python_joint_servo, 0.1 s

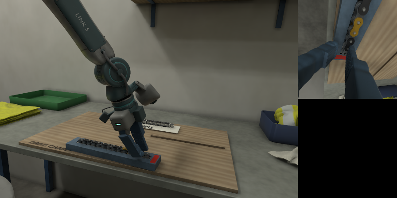R joints 54 14 130 -8 14 57, 307 -394 64, 19 -32 -93, 95 -19 26, 20. Torso joints 64. Base. Camera -247 -481 345, 97 13 -22, 14 -99 5
arm.servo_j([0.940, 0.245, 2.268, -0.139, 0.250, 0.999])
arm.gripper.move(0.020)
torso.move(0.064)
base.move(0.000, 0.000, 0.000)

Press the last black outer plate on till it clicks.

arm.servo_j([0.940, 0.265, 2.272, -0.160, 0.235, 1.019])
